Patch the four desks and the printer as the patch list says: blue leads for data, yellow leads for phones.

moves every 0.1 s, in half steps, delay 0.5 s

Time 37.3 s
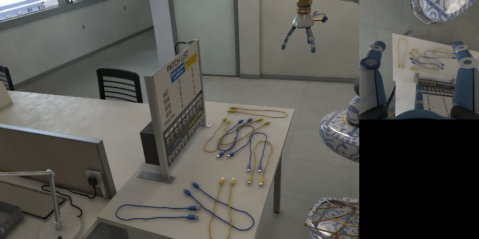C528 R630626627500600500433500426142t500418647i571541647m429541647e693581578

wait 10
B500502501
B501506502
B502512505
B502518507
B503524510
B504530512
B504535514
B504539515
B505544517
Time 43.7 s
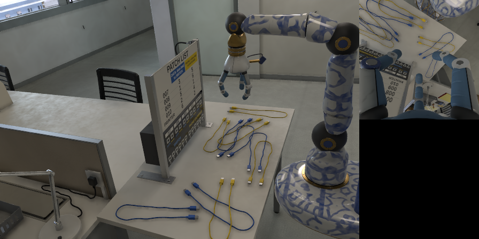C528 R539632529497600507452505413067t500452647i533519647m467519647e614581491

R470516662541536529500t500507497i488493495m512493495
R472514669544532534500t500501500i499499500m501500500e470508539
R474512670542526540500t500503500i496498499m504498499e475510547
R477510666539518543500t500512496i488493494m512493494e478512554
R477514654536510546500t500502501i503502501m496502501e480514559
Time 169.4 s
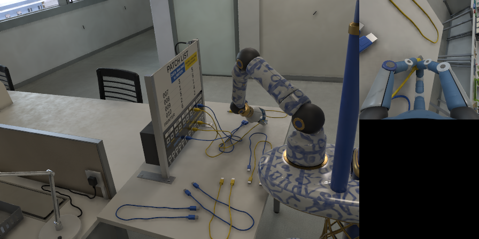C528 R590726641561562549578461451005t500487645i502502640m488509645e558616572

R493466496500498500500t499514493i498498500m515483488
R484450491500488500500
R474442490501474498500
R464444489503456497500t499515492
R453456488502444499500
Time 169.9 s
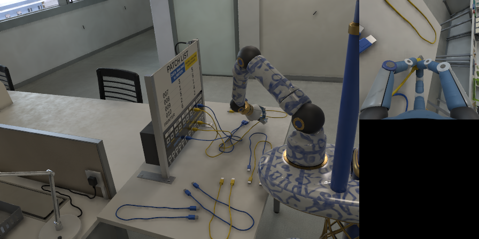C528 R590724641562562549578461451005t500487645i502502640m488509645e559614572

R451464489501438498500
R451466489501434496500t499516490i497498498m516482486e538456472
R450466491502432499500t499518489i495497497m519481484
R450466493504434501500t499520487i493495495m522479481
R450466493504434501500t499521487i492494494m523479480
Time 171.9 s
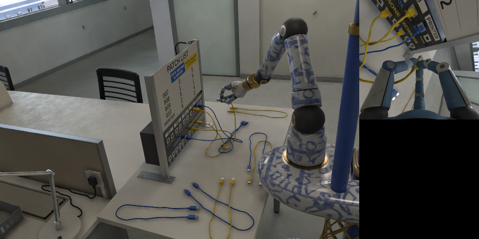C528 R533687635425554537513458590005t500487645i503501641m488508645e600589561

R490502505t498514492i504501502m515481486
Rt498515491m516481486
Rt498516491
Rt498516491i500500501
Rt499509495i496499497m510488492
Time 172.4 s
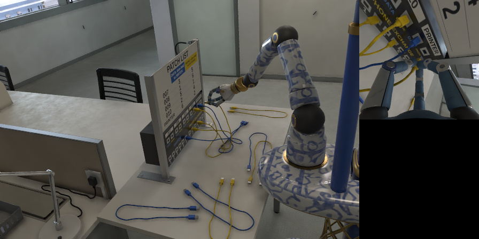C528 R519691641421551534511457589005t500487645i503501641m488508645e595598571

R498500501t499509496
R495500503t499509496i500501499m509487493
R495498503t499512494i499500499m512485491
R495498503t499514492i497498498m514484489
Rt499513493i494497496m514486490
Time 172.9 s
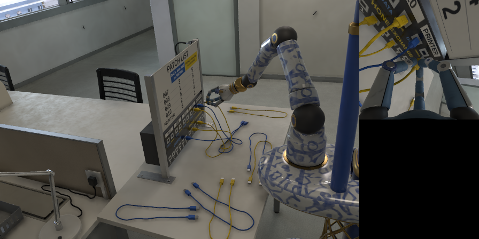C528 R518692641421551535511456589007t500487645i506502643m488508645e594599572

R498500501t499510494i500500501m510487492
R498500501t499512493i498499499m513485490
Rt499515492i495497497m515483488
Rt499515492
Rt499515492m515484488
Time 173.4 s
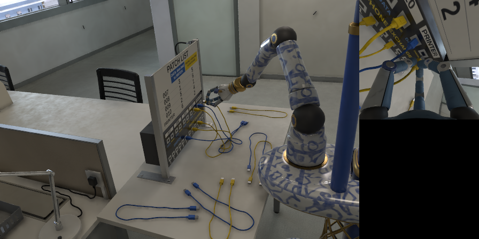C528 R517691642421551535511456589006t500486645i504502641m488508645e594599572

Rt499515492
hold
R495500503497500497500
R490500505496500493500
R488500505498500493500
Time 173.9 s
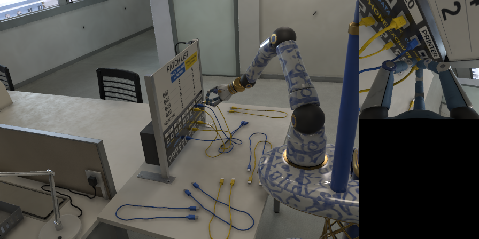C528 R516692642421551535511456589005t500486645i503501640m488508645e593599572

R491498503
R491498503
R490500505t499515492i496496496
R491500503t499515492
R493500504t499515492
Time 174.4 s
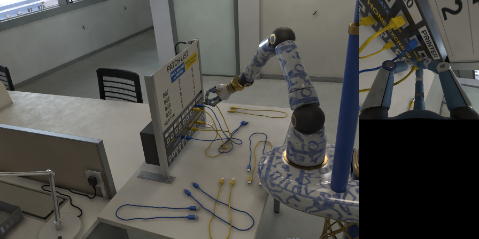C528 R515692643423554534510458590005t500486645i503501640m488508645e592599572

Rt499517490i493495495m518483486
Rt499519489i491494494m520482484
Rt499521487i489493491m523481481
Rt499521487
R495500503t499521487
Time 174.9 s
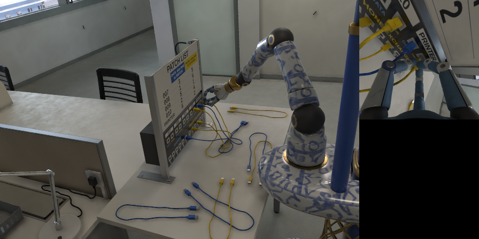C528 R513692643423554534510458590005t500486645i503501640m488508645e591600573

R491500503t499521488i489493492
R486500504t499521488
R488502505t499521487i490493492
R488502505t499521487
R488502505t499521487
R488502505t498520488i491494493
Rt498520488
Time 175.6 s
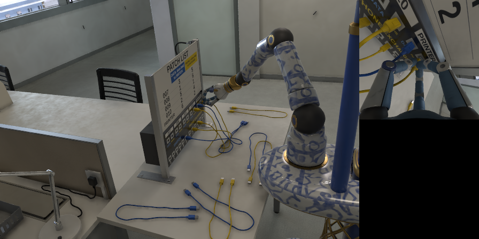C528 R512691644423554534510458590004t500487645i502500639m488508645e590600573

R488504505t498520488
R486502504t498520488
R486502504t498521488i491494494
Rt498521487
Rt498521487
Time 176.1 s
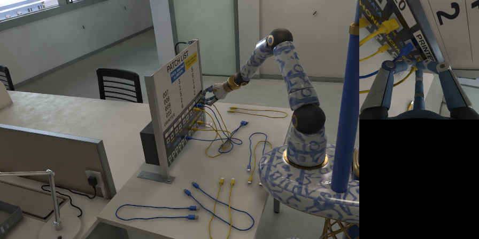C528 R512691644423555534510458590004t500486645i502500639m488507645e590601573

Rt498521487
Rt498521487
Rt499516491i494495495m519486487
R495502503t500506497i498498498m507495496
R498502501t500499500i501500500m499500500
R498502499t500499500i501501500m499500500
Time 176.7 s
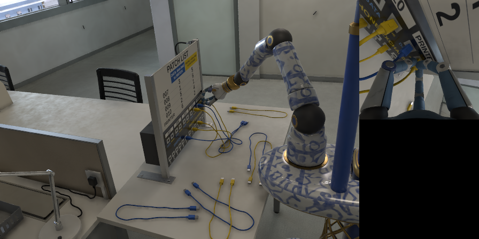C528 R511692644423554534510458590004t500486645i502500639m488508645e589601573

R501502498t500498500i502501501m498500500
R502500499t500498500i503502501m498500500
R507500498t500494500i508505502m495502500
R515498492499500498500t500492501i513508505m493503501
R525492487t500494501i514509505
R541486481499500498500i511507505
R557482476499500498500t500499501i507505503
R577478467497500495500t500499501
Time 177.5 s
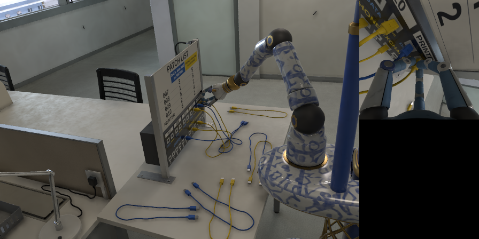C528 R511692644423554534510457590009t500483645i504501639m485509646e590601573

R587478461497506495500
R583488468499522498500i502501500
R571502478498540499500
R547518491499554502500i501500500
R527528502501562504500
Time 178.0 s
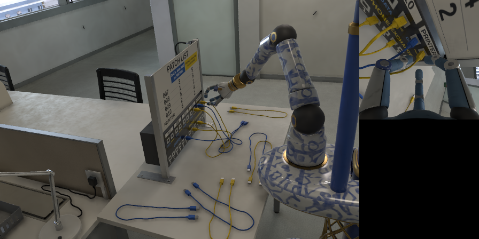C528 R520689640424556534509458590031t500476646i519511646m479512646e593596569

R516534509501564502500
R516532511502564501500
R516532511501564498500
R516532511499566498500
R513530512496566499500
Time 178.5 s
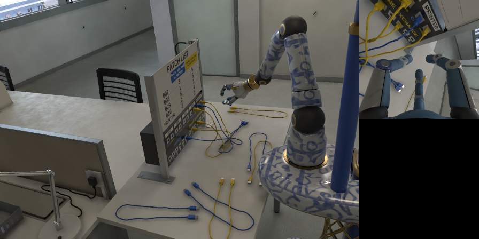C528 R540688634436557552533459585034t500475647i522512646m479512646e597586557

R511530512494566498500
R511530514494566498500
R508532515496564501500e412550492
R509548519498562501500e426564515
R511568520498554501500
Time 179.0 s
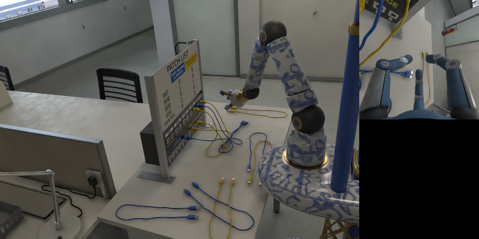C528 R546696638476556579575459552034t500475647i522512646m478512646e576589554

R509582519498534501500
R508584515498514501500
R505568510
R504548507500500500500
R503524505
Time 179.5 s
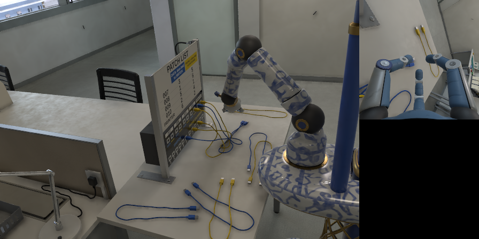C528 R552706643523560577592461503034t500475647i522512646m478512646e553600553

hold
hold
hold
R516498522486502506500t500502500i498499500m502499500
R535498544473506515500t500503499i497499499m503498499
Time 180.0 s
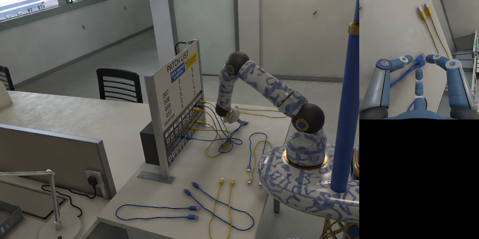C528 R554725646535561571591461490034t500475647i522512646m478512646e546616562

R548500562465508521500t500509497i491495496m510494496
R551504567464506523500t500502500i499500500m502499500
R549506565465506521500t500505498i494497498m506497497
R543512553470506518500t500496501i504502502m496503502
R524522530481502513500t500496501i503502502
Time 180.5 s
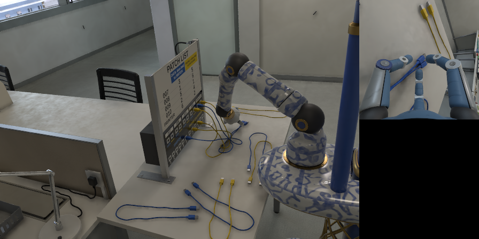C528 R555726648534564568592461490033t500476647i522512646m479512646e548616564

R507528511i504502502
R500524500
R497516495
R494506492
R488504490
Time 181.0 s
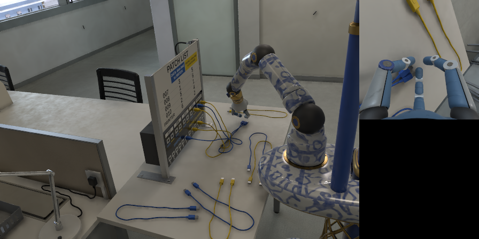C528 R567729663525588541597475493020t500482645i516509644m485509644e578619583

R480504490m498499501
R474502490t500498501
R468502495t500497502
R465502500t500497502m497498501
R461504505t500496502m497498501
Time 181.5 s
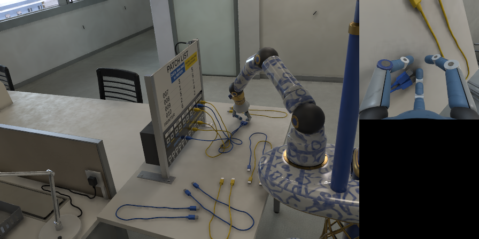C528 R568734663523589539597478494028t500478646i519511646m482512646e580622585

R464502508m497498500
R474494509
R489482507t500496501m497499500
R499470498t500499500m499500500
R501464490t500501499m501501500
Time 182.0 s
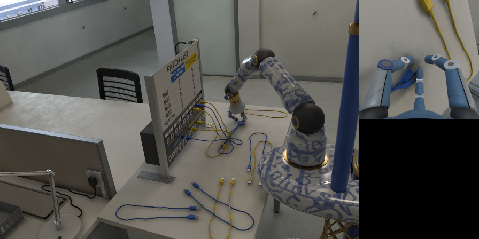C528 R561733662523589539597478494028t500479646i519511646m482512646e576623585

R500476492t500502499
R501490496
hold
hold
R495500490508496494500t500498500i502501500m499501500
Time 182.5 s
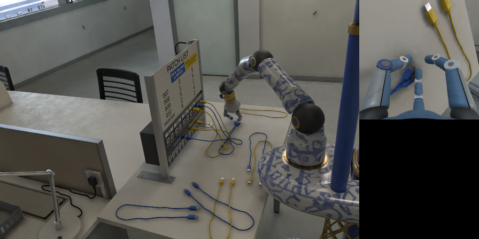C528 R556729663523589539597478494031t500475647i519511646m479510647e575622584

R492500477521492487500
R486500462530488482500e403474440
R485500452537484480500m499501500e380484420
R484496449537482482500e384496415
R487496452529484486500e404508425
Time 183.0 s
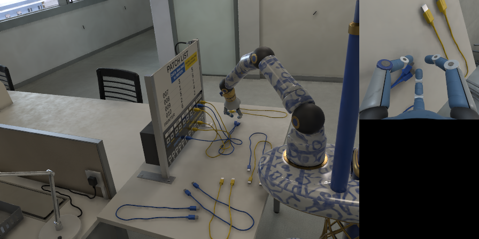C528 R556727662523589539597478494030t500477647i519511646m480511646e576620583

R490498464522488490500
R493500475514490494500
R495500488507496496500
R499500496
R500500500500500500500
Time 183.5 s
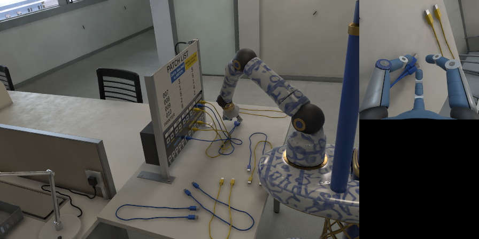C528 R553726653527571565594465499034t500475647i521512646m479512647e552616567

hold
hold
R523512542477480506500t500501500
R545522580457462510500t500504498i496498498m505497498
R546528568464470508500t500502500i499500500m501499500
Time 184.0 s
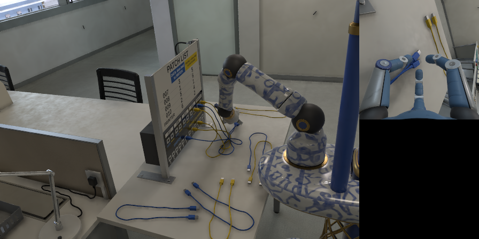C528 R551725648526562574592460501034t500475647i521512646m478512647e543617559

R523528534482484505500t500504499i496498499m505497499
R505522512t500506498i492495497m508495497
R507524506t500495502i501500501m499501501
Rt500491504
Rt500487506
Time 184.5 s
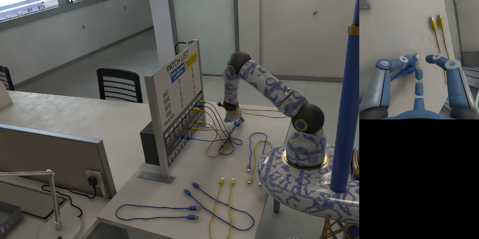C528 R555728656514573567592465519032t500476646i521512646m479512646e551617567

Rt500485507
Rt500484507
Rt500487505
R502500501t500492503
R499494502m498500500
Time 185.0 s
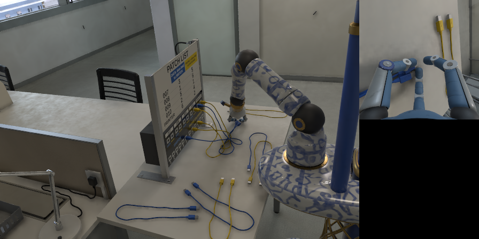C528 R557732660507578562591469528021t500486642i518510646m482510646e557618573

R498490501t500493502m499500500
R496488501t500496501
R497490503t500502499
R495496503t500505498
Rt500506498
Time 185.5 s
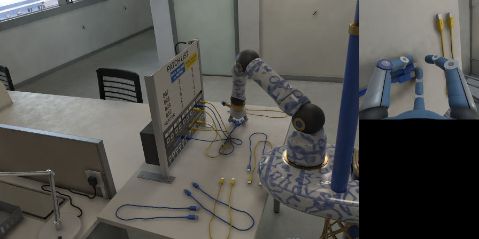C528 R558733660508579561591469528031t500477647i520511647m480512647e558618573

hold
hold
R507508498493514502500
R511508499489528503500e381588439
R499498502491532503500e398596442
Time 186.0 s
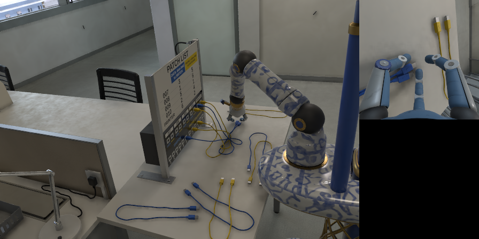C528 R557731661508579561591469528034t500473648i520511647m479512647e554618571

R508500500491534502500
R510502501492528500500
R507504498494518500500
R504508499498510501500
R502512499
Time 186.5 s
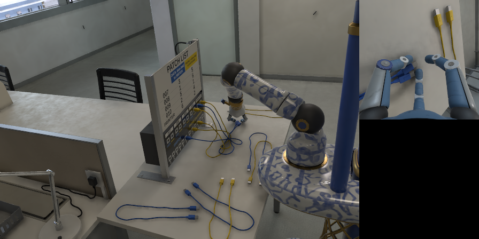C528 R559732661514582555594472518031t500476647i520511647m479512647e542627565

R502510501
R502510501
Rt500498501
hold
hold
